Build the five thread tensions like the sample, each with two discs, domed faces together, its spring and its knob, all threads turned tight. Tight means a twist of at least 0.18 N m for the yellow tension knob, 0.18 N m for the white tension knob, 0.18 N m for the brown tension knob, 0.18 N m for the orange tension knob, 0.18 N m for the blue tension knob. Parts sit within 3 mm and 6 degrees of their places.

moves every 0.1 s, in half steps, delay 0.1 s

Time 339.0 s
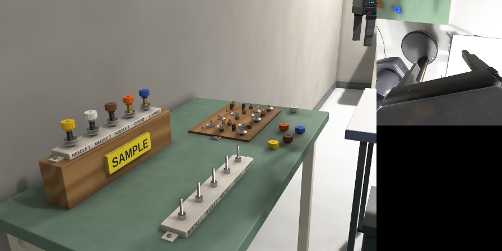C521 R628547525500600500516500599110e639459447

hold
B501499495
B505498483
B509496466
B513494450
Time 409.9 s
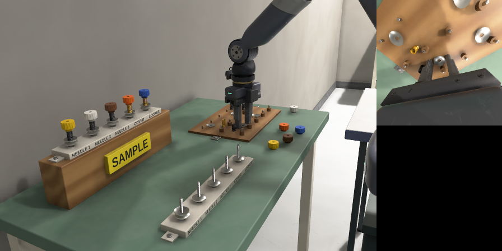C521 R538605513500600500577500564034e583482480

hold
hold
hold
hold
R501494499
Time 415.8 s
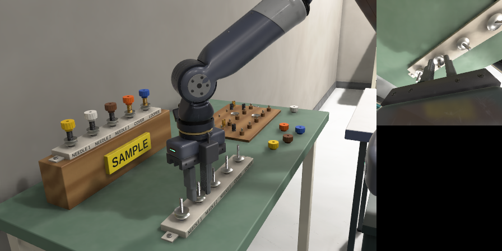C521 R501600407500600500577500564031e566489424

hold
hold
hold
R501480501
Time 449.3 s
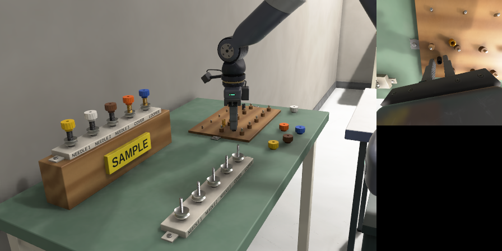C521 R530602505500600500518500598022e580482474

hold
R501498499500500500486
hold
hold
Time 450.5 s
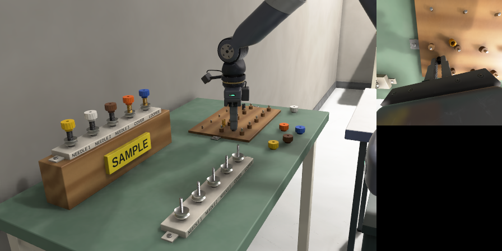C521 R530602505500600500518500598012e580482474

R480470434
R472474410
R468482400
R465486395
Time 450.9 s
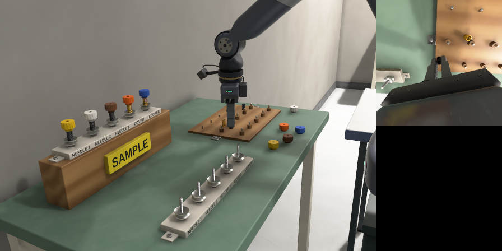C521 R526596493500600500518500598012e581478467

R466488396
R466488393
R466488393
R465488395
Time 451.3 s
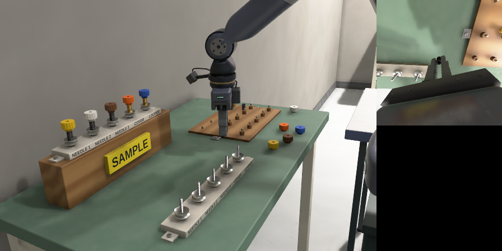C521 R519594470501600501518499598012e578476455

R465488395
R466486396
R468488395
R466488396
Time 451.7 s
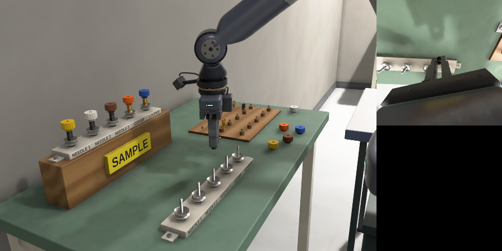C521 R511591447501600501518499598012e575477444

R466488396
R466488396
R466488396
R466486396
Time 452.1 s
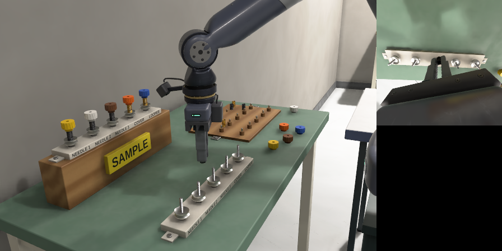C521 R503589424501600501518499598012e572481433

R468488397
R471494406
R474498417
R480504440
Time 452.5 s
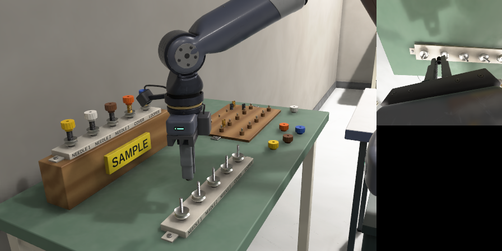C521 R496587402501600501518499598012e567487422

R488510464
R495506485
hold
R501498501499500501500
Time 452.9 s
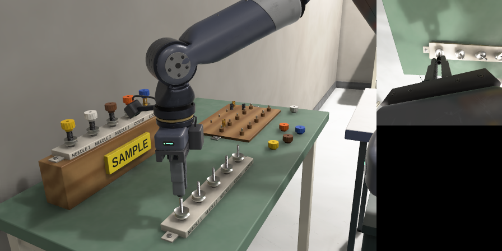C521 R493589393501600501518499598012e565492418

hold
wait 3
R503498503
hold
hold
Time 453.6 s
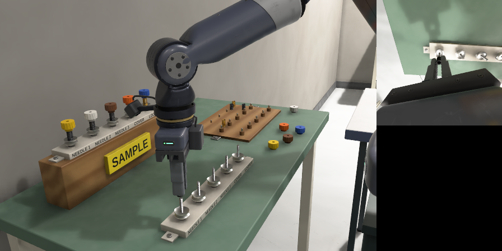C521 R493589393500600500518500598012e565492418

hold
R503500503
R504504501
R503508500
R503510500
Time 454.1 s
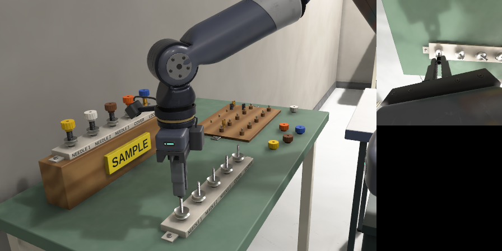C521 R493589393500600500518500598012e565492418

R501506501
hold
hold
hold
R503520500
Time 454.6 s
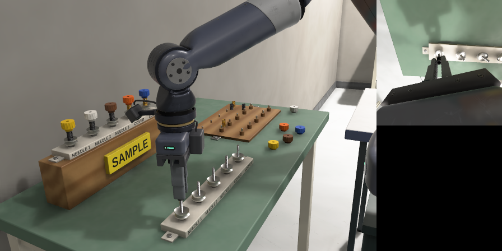C521 R493591393500600500518500598012e564493418

R503540500
R501536501
R501516501
hold
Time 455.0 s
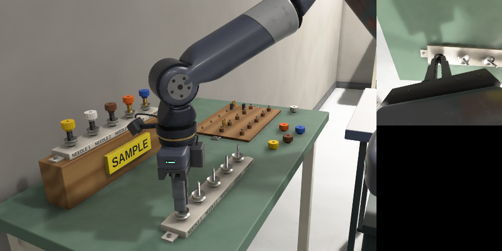C521 R493597393500600500518500598012e562495417

R503500500500500500510
hold
hold
R501498501
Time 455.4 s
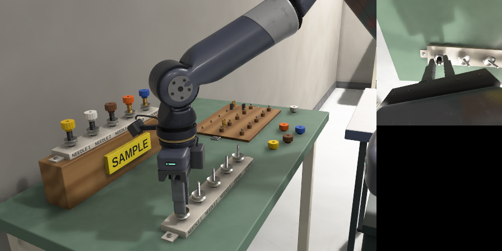C521 R493598393500600500518500598022e562496417

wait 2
R501480501
R503460503
R506438514
R512428531
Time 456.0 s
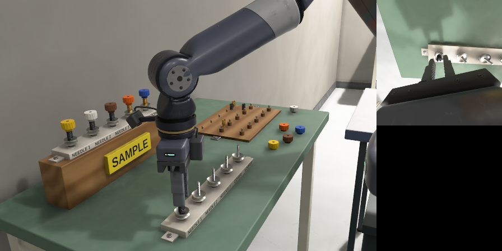C521 R493592393500600500518500598022e563494417

R521436559
R530458587
R533482601
R536500604
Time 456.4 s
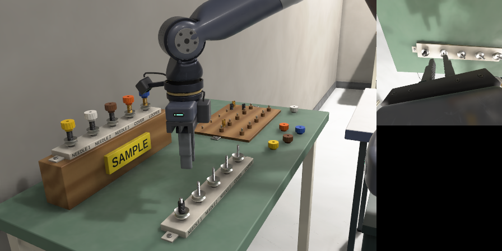C521 R498581408500600500518500598022e570484425

R535508605
R536508607
R535506605
R536506607
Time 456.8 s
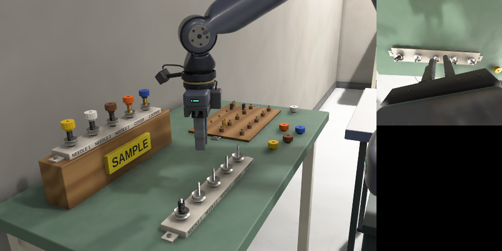C521 R505583430500600500518500598022e575478435

R536508607
R536508604
R536508604
R535508605
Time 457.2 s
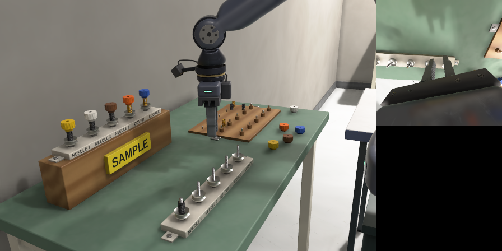C521 R512585453500600499518501598022e579475445

R536508607
R536508607
R536506607
R536508604
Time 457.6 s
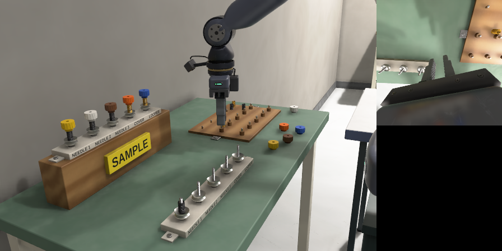C521 R519586476500600499518501598022e582474456

R536508604
R536508607
R535506605
R535508605
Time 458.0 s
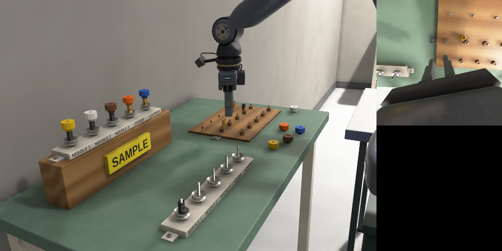C521 R527588499500600499518501598022e584475466

R536508604
R535508605
R535508605
R535508605
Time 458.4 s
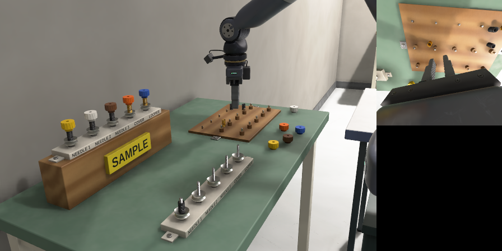C521 R534590521500600499518501598022e586479478

R535508602
R535508602
R533510595
R529514583
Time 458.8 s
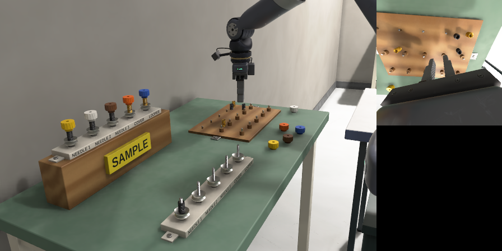C521 R541592544500600499518501598022e588486490

R521516556
R512516534
R506510514
hold
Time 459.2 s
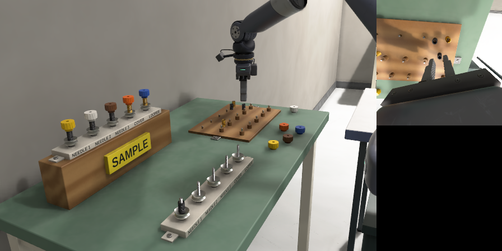C521 R545596555500600499518501598022e589492498

hold
hold
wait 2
R500498497
hold
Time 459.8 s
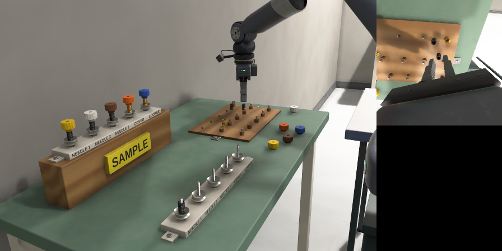C521 R545596555500600500518500598022e589493499

hold
R501498499
hold
R501500499
R501516499
R501532499
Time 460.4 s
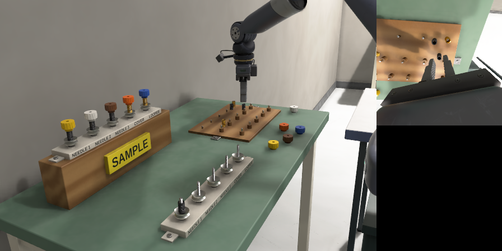C521 R544597555500600500518500598022e589493498

R503530497
R501518499
R501506499
hold
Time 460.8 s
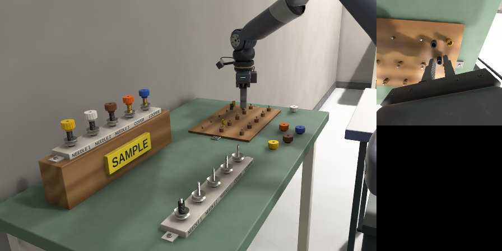C521 R544602555500600500518500598022e588495500

R501498499500500500485
hold
hold
hold
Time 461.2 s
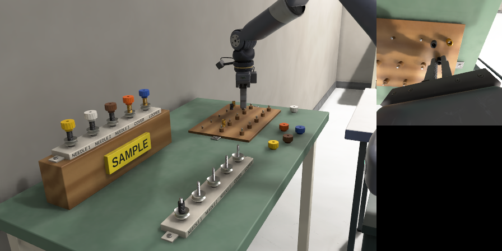C521 R544602555500600499518500598013e588495500

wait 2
R503490500
R503480494
R495464470
R483454442
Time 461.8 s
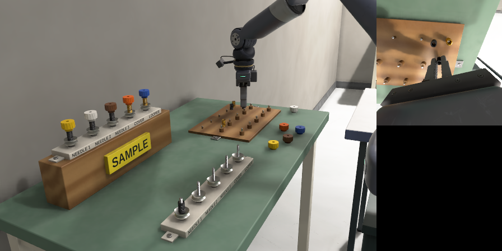C521 R545601555500600499518501598013e588494499

R475462416
R471478400
R469488393
R469490390500500500500
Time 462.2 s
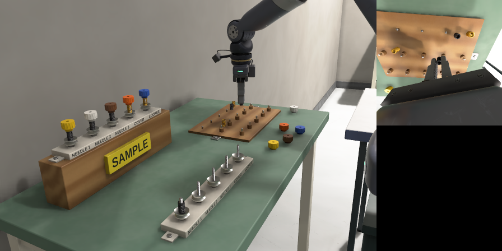C521 R540593538500600500518500598013e588485489

R469492390
R469492390
R469492393
R469492390
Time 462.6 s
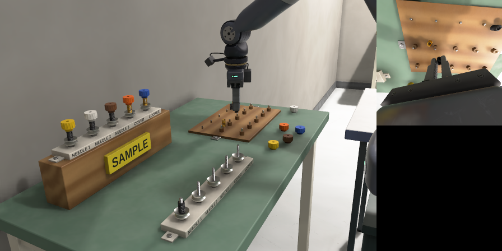C521 R533592515500600500518499598013e585479476

R469492393
R469494393
R469492393
R471492392
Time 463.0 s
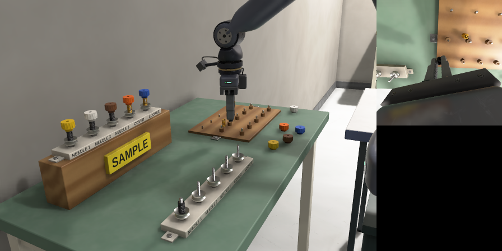C521 R526590492501600501518499598013e583475465

R471492392
R469492393
R469492393
R469492393
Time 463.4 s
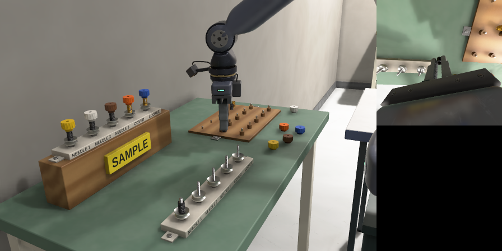C521 R519589468501600501518499598013e581474453

R471494395
R471492395
R471492392
R469492393
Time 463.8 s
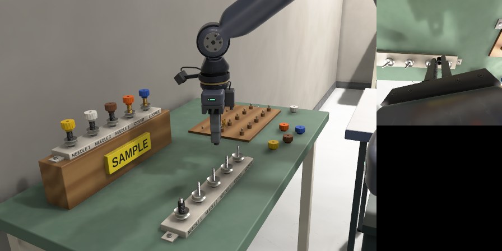C521 R512588445501600501518499598013e578475443

R469494393
R469494396
R472496404
R477500414
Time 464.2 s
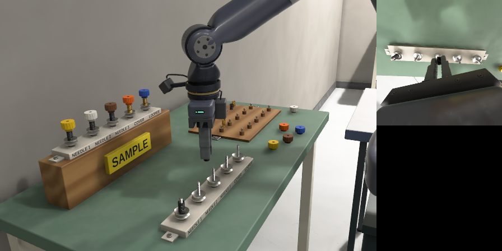C521 R505587421501600501518499598013e574479432

R483506437
R491512463
R497508486
R501502496499500501500
